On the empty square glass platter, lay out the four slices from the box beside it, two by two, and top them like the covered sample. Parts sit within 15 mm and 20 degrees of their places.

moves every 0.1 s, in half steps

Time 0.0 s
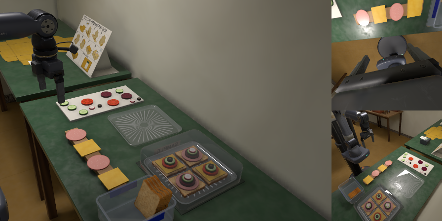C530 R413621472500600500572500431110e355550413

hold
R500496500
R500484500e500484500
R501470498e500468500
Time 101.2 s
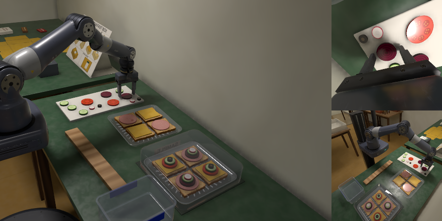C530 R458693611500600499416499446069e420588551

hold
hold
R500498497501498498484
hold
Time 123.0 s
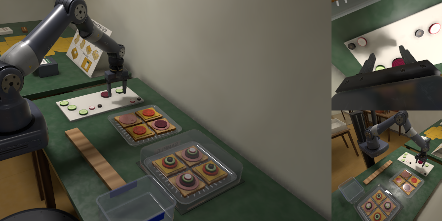C530 R445686602501600500416500446070e414570546

R420498558
R430498548
R448498533
R468498519
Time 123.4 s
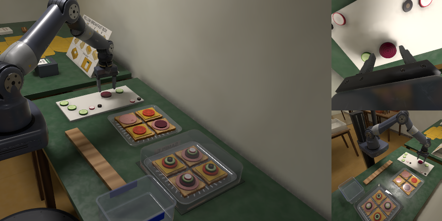C530 R431685611501600500416500446070e406572552

R487498508
hold
hold
hold
R501516498
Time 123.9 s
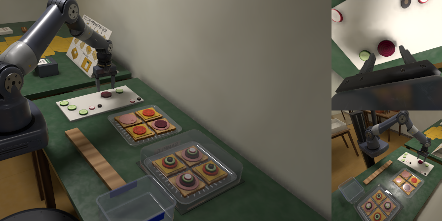C530 R430686612500600500416500445070e405572553

R501532498
R501538498
R501532498
R500518497
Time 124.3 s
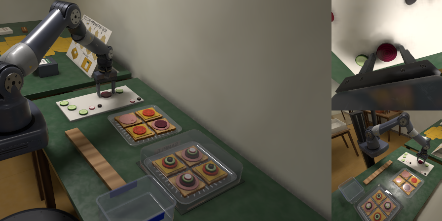C530 R431694612500600500416500445070e406577555

R500504497
R500498497
R500498497500500500483
hold
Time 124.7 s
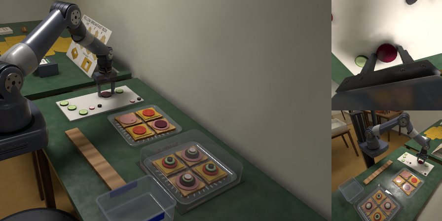C530 R431694612500600500416500445064e406578555

hold
hold
R500496497500500500497
R500482497
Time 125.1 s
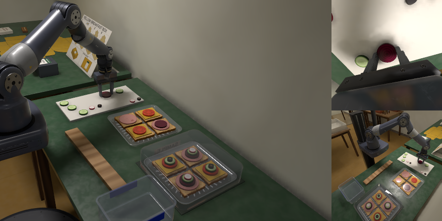C530 R431693612500600500416500445051e406578555

R500468497
R501464498
R500472497
R500484497
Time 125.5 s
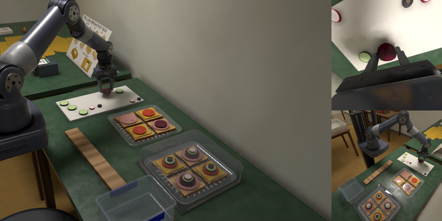C530 R431687612500600500416500445051e405573553

R500494497500500500503
hold
hold
R498498499500500500497
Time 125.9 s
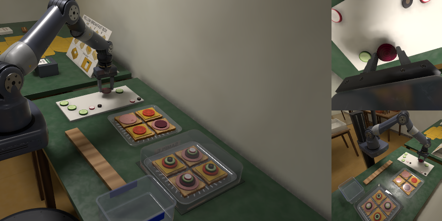C530 R431687612500600500416500445054e405573553

hold
hold
hold
hold
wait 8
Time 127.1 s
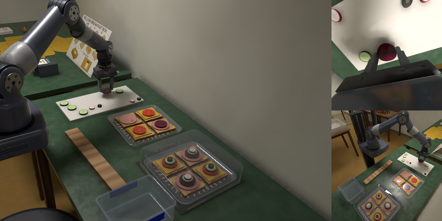C530 R431687612500600500416500445051e405573553

R510496480
R523496459
R540496435
R552496417
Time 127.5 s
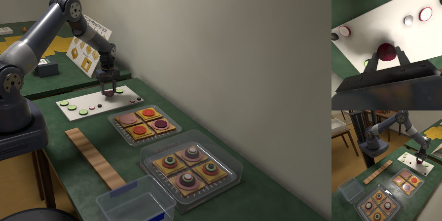C530 R437687602500600500416500445051e408570550

R556496407
R556496405
R557496403
R559494404
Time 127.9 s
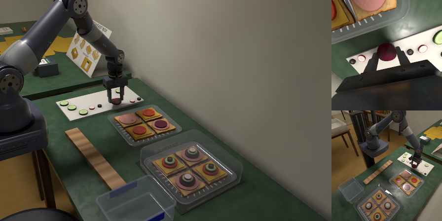C530 R449686582500600500416500445051e416563540

R559494404
R556496407500500500500
R552498409
R549500417
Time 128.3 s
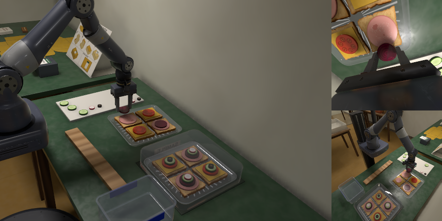C530 R462686562500600500416500445051e425559529

R539506434
R526516455
R515522474
R506522489500500500516
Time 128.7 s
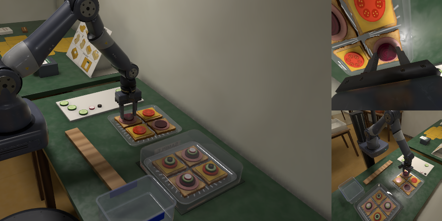C530 R467690554500600500416500445052e430560524

R501514496
hold
hold
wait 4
R497498500
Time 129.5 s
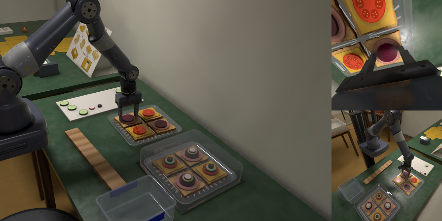C530 R467691554500600500416500445067e431562524

hold
hold
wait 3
R487482500
R472468504500500500485
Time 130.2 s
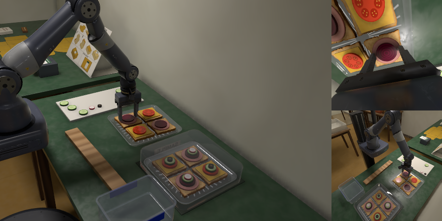C530 R466690554500600500416500445067e430560524

R437470511
R406482515
R388492519
R387496518
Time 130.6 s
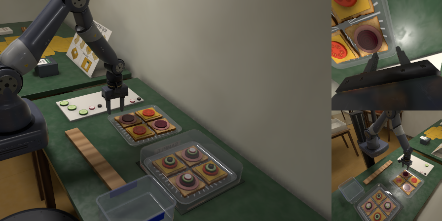C530 R448685557500600500416500445052e420553527

R385498517
R387498518
R392500517
R401500516
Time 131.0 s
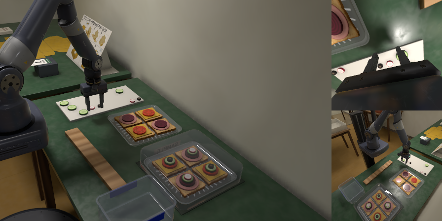C530 R424685562500600500416500445052e407549533

R423498513
R447498508
R473500503
hold
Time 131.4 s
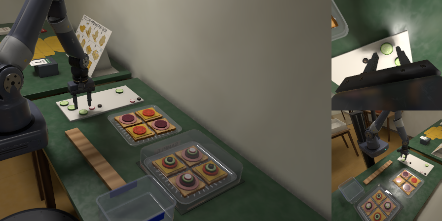C530 R412686564500600500416500445052e399548536

R501498498
hold
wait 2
R501500498
hold
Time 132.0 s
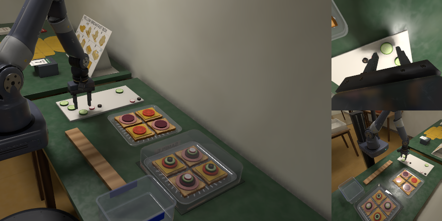C530 R412686564500600500416500445052e400548536

hold
hold
R500516497
R500532497
R501538498
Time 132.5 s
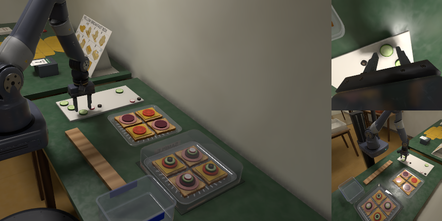C530 R412690564500600500416500445052e401551538

R501534498
R500520497
hold
hold
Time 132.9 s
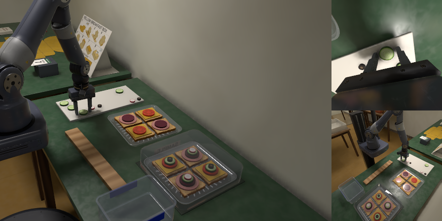C530 R412694564500600500416500445052e402554541

R500498497500500500485
hold
hold
hold
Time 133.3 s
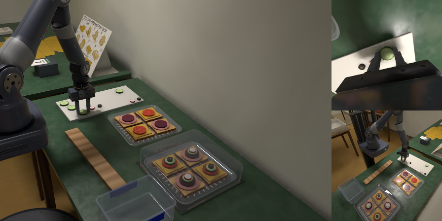C530 R412694564500600500416500445037e402554541

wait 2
R501496498
R501484498
R501470498
R500466497
